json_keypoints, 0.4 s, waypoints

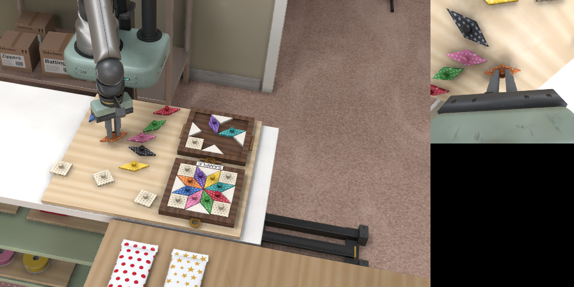R 436 172 39, 0 0 -100, 64 -77 0, 13. Camera 1719 621 1265, -73 -8 -68, -17 98 7
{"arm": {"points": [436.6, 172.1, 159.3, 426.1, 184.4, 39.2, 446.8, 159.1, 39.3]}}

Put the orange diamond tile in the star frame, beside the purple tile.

{"arm": {"points": [431.1, 187.1, 193.0, 425.7, 195.3, 73.0, 436.1, 178.2, 73.0]}}
